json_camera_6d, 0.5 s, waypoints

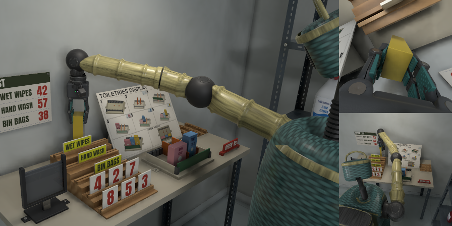R -365 18 1319, -7 94 33, -99 -2 -17, 40. Base. Camera 659, 7 -94 -33
{"arm": {"position": [-0.365, 0.018, 1.319], "rotation": [0.154, 0.335, -0.929, -0.985, -0.018, -0.170], "gripper": 0.040}, "base": [0.000, 0.000, 0.000]}

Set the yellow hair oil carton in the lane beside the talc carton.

{"arm": {"position": [-0.321, -0.083, 1.267], "rotation": [-0.159, 0.318, -0.935, -0.985, -0.120, 0.126], "gripper": 0.033}, "base": [0.000, 0.000, 0.000]}
